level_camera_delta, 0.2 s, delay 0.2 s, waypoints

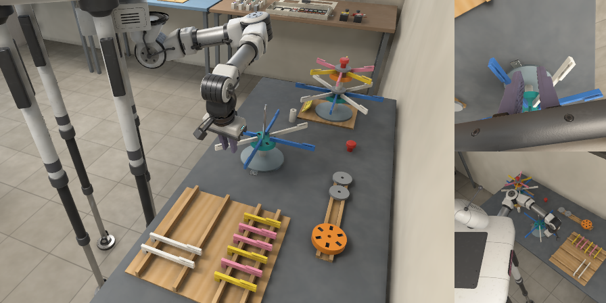R 3 599 800, 14 96 23, -85 0 53, 20. Base. Camera 1538, 0 61 79, 100 1 0

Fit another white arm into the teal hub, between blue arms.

R438511415499427500508 B500500500
